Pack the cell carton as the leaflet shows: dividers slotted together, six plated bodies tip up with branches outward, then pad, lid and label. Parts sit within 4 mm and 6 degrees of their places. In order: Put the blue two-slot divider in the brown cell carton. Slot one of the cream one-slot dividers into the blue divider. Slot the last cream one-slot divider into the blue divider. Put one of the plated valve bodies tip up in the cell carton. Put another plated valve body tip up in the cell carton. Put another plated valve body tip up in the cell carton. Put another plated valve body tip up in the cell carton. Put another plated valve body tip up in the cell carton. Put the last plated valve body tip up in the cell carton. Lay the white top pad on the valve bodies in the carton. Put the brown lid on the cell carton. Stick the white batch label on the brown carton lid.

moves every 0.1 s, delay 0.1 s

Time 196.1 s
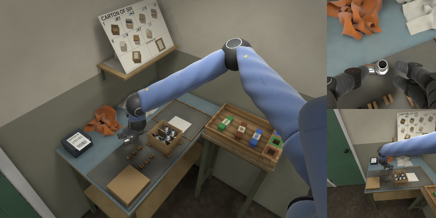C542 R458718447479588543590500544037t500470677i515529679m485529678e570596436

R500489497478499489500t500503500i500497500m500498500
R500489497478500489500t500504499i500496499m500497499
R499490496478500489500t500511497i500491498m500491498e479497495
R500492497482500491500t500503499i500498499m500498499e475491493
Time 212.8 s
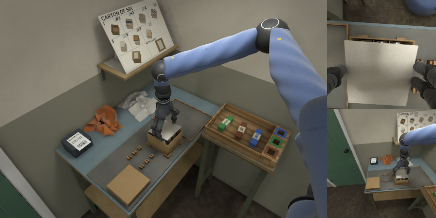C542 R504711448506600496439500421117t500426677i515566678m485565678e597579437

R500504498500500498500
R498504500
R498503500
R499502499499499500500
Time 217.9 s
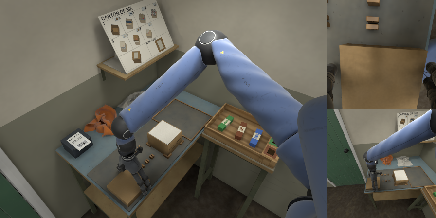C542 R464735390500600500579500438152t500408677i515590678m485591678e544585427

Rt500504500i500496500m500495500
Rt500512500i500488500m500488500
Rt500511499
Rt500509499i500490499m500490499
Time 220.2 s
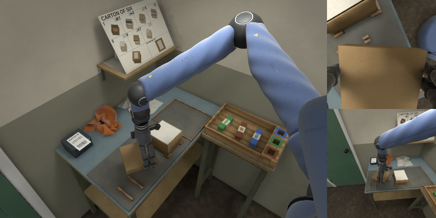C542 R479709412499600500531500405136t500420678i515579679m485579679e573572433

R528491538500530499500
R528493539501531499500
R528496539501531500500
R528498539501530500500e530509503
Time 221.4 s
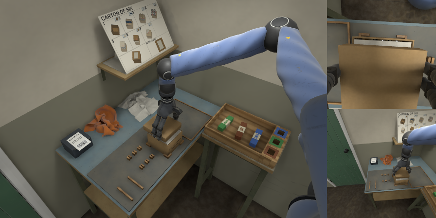C542 R505707449500600499438499422136t500420678i515579679m485579679e604578437

R506502494
R507503492501499500500
R508504491
R505505494
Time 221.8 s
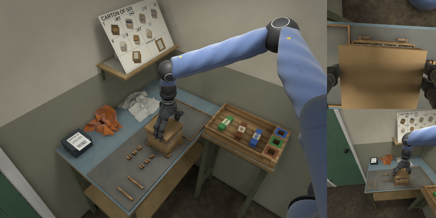C542 R507709447500600501439501421136t500420678i515579679m485579679e607579437

R501505497
R499505499
R500506499
R500509498
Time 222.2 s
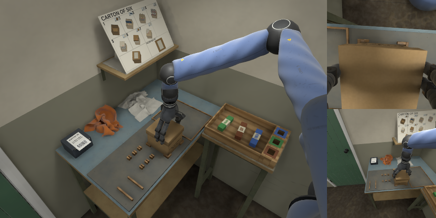C542 R508712446500600501439501421136t500420678i515579679m485579679e606581437

R500512498e494506501
R500510499e495505501
R500506499
R500504498
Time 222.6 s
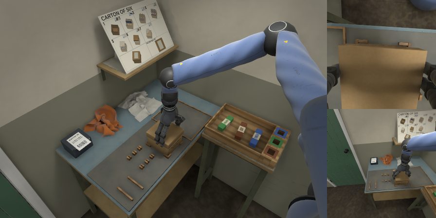C542 R508717446501600501439501421136t500420678i515579679m485579679e605583437

R500503498
hold
hold
R500501499t500508502i500492501m500492501
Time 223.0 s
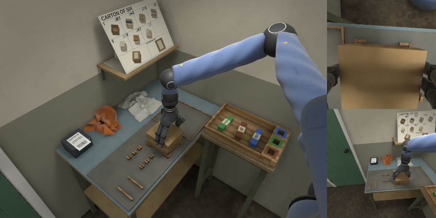C542 R508718446500600500439500421136t500420678i515578679m485578679e605583438

R500502499t500503501i500497501m500497501
R500501498t500499500i500501500m500501500
R500499498t500498500i500502500m500502500
Rt500497500i500503500m500503500
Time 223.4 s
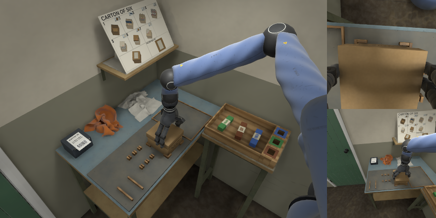C542 R508719446500600501439501421141t500417677i515580678m485580678e605584438

Rt500496500i500504500m500504500
Rt500496500i500504500m500504500
Ri500503500m500503500
hold
Rm500501500
R500497499
R500490499
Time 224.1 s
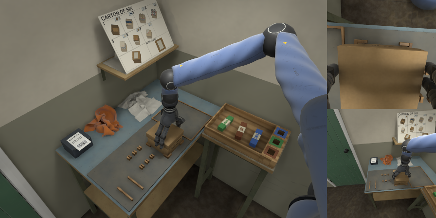C542 R508718446500600501439501421151t500412677i515586678m485586678e605583438

R499482498
R498471498t500500499
R496462498500502500500
R487457497498506501500e498482496
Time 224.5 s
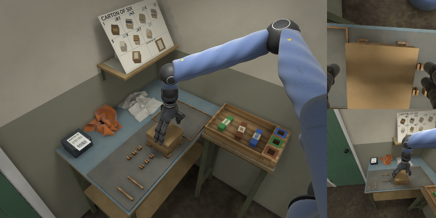C542 R508707446500600501438501422151t500413677i515586678m485586678e607578436

R476456495496510503500e494485497
R466460494493514506500e494494499
R461468494492517508500e496500500
R457475493492519510500
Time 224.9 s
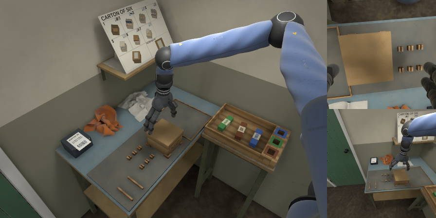C542 R494690444491599493423488437151t500412676i515586678m485586678e605573435

R453480491492521512500t500505500i500497500m500496500
R452486490492522514500t500513500i500489500m500488500
R451490491494522515500i500489500m500488500e506524505
R450494490495522516500t500509500i500490499m500489499e505526505
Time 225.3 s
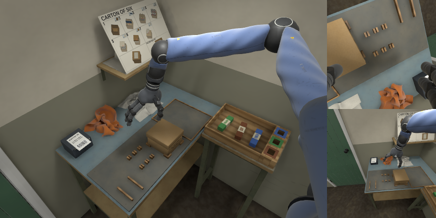C542 R472683440469594488411467467130t500423676i515576679m485576678e605581437

R450498489496522516500t500505500i500490499m500489499e504529505
R450503489498522517500t500505500i500489500m500488500e499530504
R450506489500522517500t500506500i500488500m500487500
R451508488501522517500t500507500i500487500m500487500
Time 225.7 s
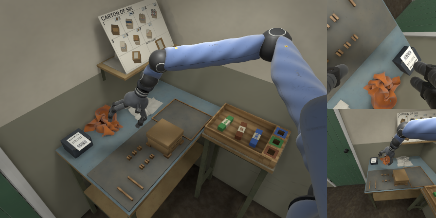C542 R451684437449586497414449495113t500429677i515565678m485564678e603588438

R452512487502522517500t500508500i500488500m500487500
R451517488504522517500t500508500i500488500m500487500e475537502
R453522488505521516500t500509500i500488500m500488500e468537500
R455526487506520514500t500509500i500488500m500488500e461541498
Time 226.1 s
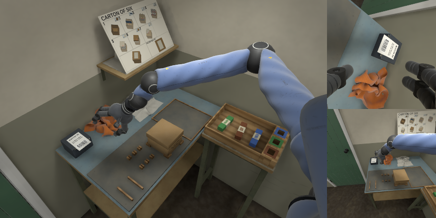C542 R429689433433572519431430520088t500439677i515550678m485548678e594602439

R459531489506519513500t500510500i500488500m500488500e459544495
R463535490507517512500t500510500i500488500m500488500e459545492
R468542490507515510500t500512500i500488500m500488500e459546489
R476546492506511507500t500512500i500488500m500489500e463540487
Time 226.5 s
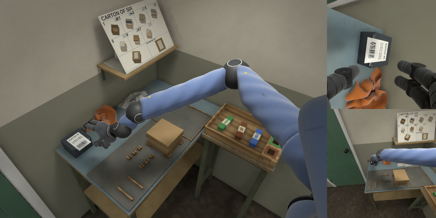C542 R410706429430556544453417531058t500453677i515534678m485532678e570624436

R483547494505508505500t500512500i500495500m500496500e470533488
R491540496503505504500t500512500i500495500m500496500e479525490
R497529497502503502500t500512500i500496500e488515494
R500514498t500502500i500498500e494507497
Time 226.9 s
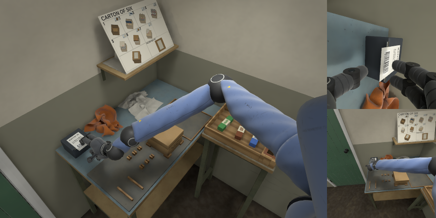C542 R404723428432551552460414531036t500468677i515526678m485525678e560634432

R501505498t500506498i500492498m500493498e499504499
Rt500502500i500499500m500499500
Rt500510498i500495499m500495499
Rt500501501i500503501m500503501
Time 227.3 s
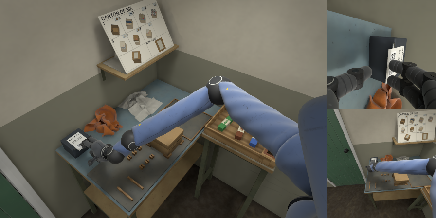C542 R405725428432550553460414531028t500472676i515522677m485522677e560635431

Rt500503500i500498500m500499500
R498498499t500499501i500501501m500502501
R494496500t500502500i500498500m500498500
R492496501501501500500
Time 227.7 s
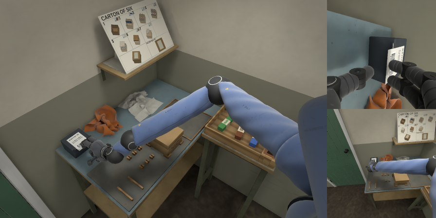C542 R403724428432550553460414531025t500475676i515522678m485522678e559635431

R491497503t500503499i500498499
R491497505t500507498i500494498m500496499
R491497506t500501500i500499500m500500501
R493498505t500503499i500497499m500497499e493499498
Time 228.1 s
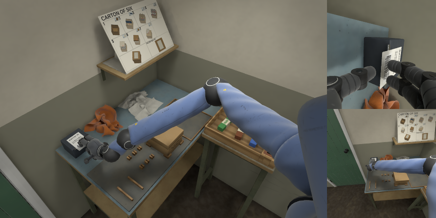C542 R399724431432550554460413531016t500480675i515518677m485519677e556636430

R495499504t500499501i500501501m500500501
R496498502t500498501i500502501m500501500
Rm500502501
Rt500499501
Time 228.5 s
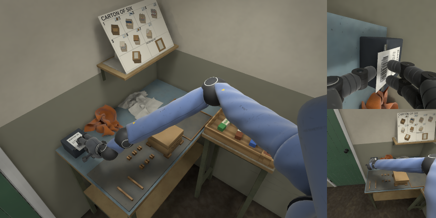C542 R398724432432550554461413531018t500479676i515519678m485519678e555635430

R500499498t500503500i500497500m500496500
Rt500504500i500496500m500495500
Rt500505500i500496500m500495500
Rt500504500i500496500m500495500
Rt500504500i500496500m500495500
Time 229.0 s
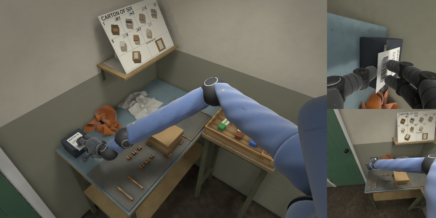C542 R398724432432550554461413531011t500482676i515516678m485515678e555635430

Rt500504500i500496500m500495500
Rt500504500i500496500m500495500
Rt500504500i500496500m500495500
Rt500501500i500495500m500499499
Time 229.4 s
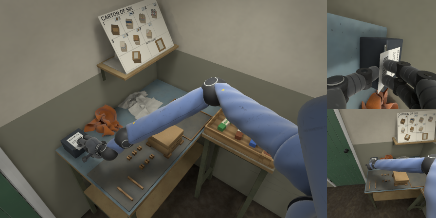C542 R398724432432550554461413531003t500486676i515512678m485511678e555635430

Ri500498500m500498499
Rt500505498i500498499m500495498
Rt500509496i500495497m500492497
Rt500512494i500493496m500490496
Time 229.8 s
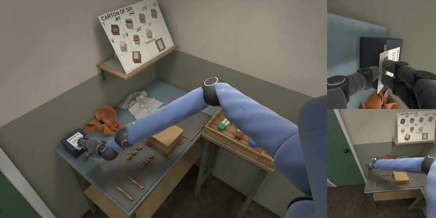C542 R398724432432550554461413530000t500487676i515510678m485510678e555635430

Rt500511495i500492496
R502497497i500492497
R504495495
R507492493m500490496
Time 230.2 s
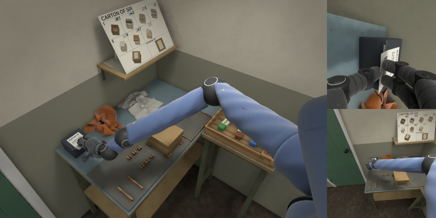C542 R398723432432550554461413530000t500489676i515510677m485509678e555635430

R509488492
R509480493500500500500e509493504
R509473493m500493497e511491505
R515465497e519487508
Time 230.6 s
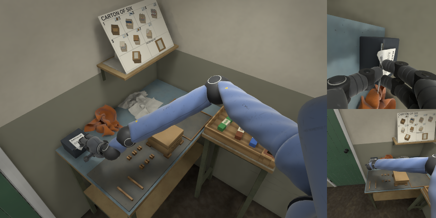C542 R401718429432550554461413530000t500491675i515509677m485507677e559633431

R525463502e529486510
R535467506e539485512
R543476507e544486511
R546481507e547488509
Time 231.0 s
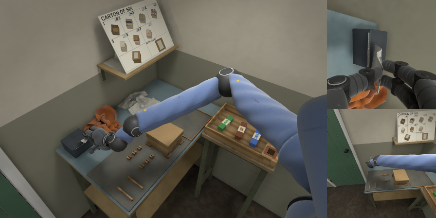C542 R415703431432550554461413530000t500491675i515509677m485507677e576625437

R547485508500500500500e549490506
R547489508e551491505
R548491508e552490503
R549491508t500507497i500492496e553490500
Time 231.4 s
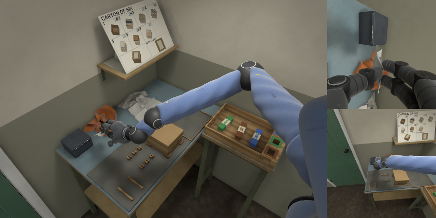C542 R436697434432549554461413530000t500491675i515509677m485507677e598620439

R549492508e554491498
R549494508e555494495
R549496508e557498492
R549496508e558496490
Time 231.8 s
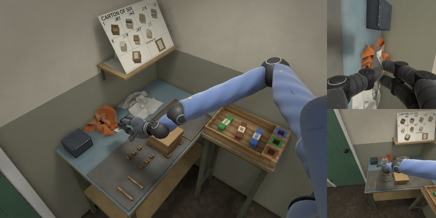C542 R456694438432550554461413530000t500491675i515509677m485507677e617617438

R549496508e557498486
R548497507e557498484
R549499508t500506498i500493497m500494498e558499481
R549499508500500501500t500505498i500494497m500495498e559499478
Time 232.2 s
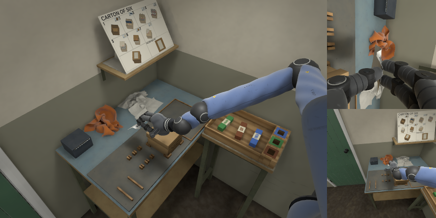C542 R478693442432550554461413530000t500491675i515509677m485507677e642616432

R549501508e556500475
R548504508t500504498i500495498m500496498e553499474
R543508506
R526511502499499499500
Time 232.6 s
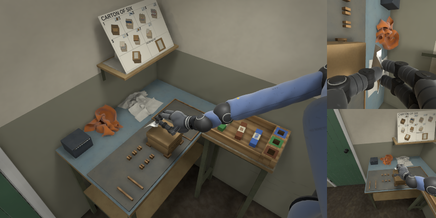C542 R500695447431549554461413530000t500490675i515509677m485507678e666615422

R509515498497499497500
R502513496494500493500
R504510494492500489500
R505505494492500489500t500506498i500494497m500495498
